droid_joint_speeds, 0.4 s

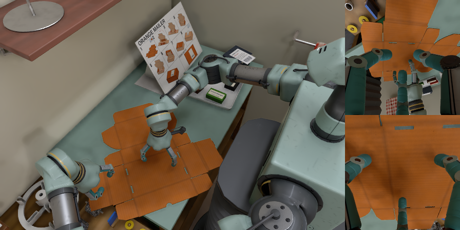R joints 73 13 -91 94 -139 104 120, 459 3 42, -1 1 -100, -33 94 1, 115, tips 0 -65 147, 57 33 146, -56 33 146. L joints 71 49 -65 91 -118 104 7, 531 239 159, 0 -38 -92, 100 1 -1, 42, tips 0 30 146, 25 -14 146, -25 -14 146. Torso joints 407. Base. Camera 137 451 933, 33 -55 -76, -86 -51 -1

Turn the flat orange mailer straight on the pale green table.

[-0.22, 0.42, 0.32, 0.33, -0.05, -0.20, 0.36, 0.42, 0.000, 0.003, 0.000, -0.027, -0.018, 0.000, 0.027, -0.014, 0.000, -0.19, -0.16, 0.19, -0.22, 0.01, -0.18, 0.61, 0.70, 0.000, 0.000, 0.000, 0.000, 0.000, 0.000, 0.000, 0.000, 0.000, 0.000, 0.000, 0.000, 0.000]
